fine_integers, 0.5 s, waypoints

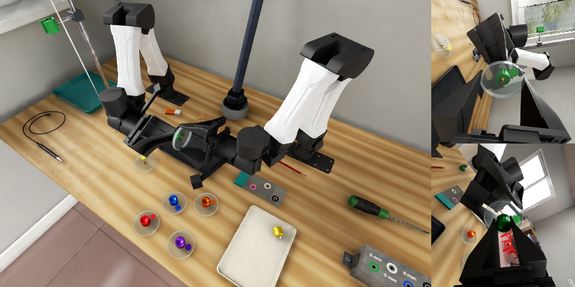R 332 4 186, 1 100 1, 35 -2 94, 24. L 341 29 186, -3 -100 -2, -35 -1 94, 69. Camera 618 312 634, -53 -35 -77, -54 84 -1
33242,433,18632,-3727,-20175,-20471,2383,34102,2882,18646,15691,-3056,2538,6851

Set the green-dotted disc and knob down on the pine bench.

33500,581,18836,-4502,-20836,-21465,4587,33727,3055,18131,15775,-2891,2353,5850
